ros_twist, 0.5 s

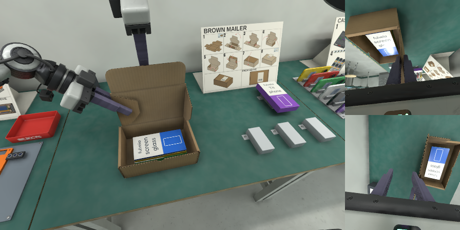R 561 16 306, 28 1 -96, -96 -6 -28, 55. L 509 87 165, 5 -70 -71, 100 6 0, 9. Base. Camera 148 -10 518, 67 -9 -74, -13 -99 0

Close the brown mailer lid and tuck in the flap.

right_twist: {linear: {x: -0.054, y: -0.005, z: -0.001}, angular: {x: -0.01, y: 0.09, z: 0.01}}
right_gripper: {position: 0.055}
left_twist: {linear: {x: 0.000, y: 0.000, z: 0.000}, angular: {x: 0.00, y: 0.00, z: 0.00}}
left_gripper: {position: 0.000}
cmd_vel: {linear: {x: 0.000, y: 0.000}, angular: {z: 0.000}}
